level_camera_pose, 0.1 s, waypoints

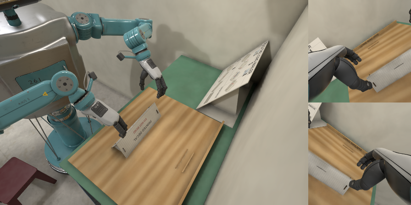R -115 514 352, 12 98 13, 84 -3 -54, 50, tips 15 15 125, 21 79 125, 4 79 125. L 7 514 542, -5 98 -17, -84 5 55, 70, tips 15 -4 124, 21 -89 125, 4 -89 126. Camera 673, 3 73 68, 100 -4 0
R471629338512598513584497446050t500500500i500500500m500500500 L502628385495598483416505555070t500500500i500500500m500500500

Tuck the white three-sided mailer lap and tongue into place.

R470627336513598513584496446050t500499500 L503627387494598483416505555071t500499500i500499500m500499500
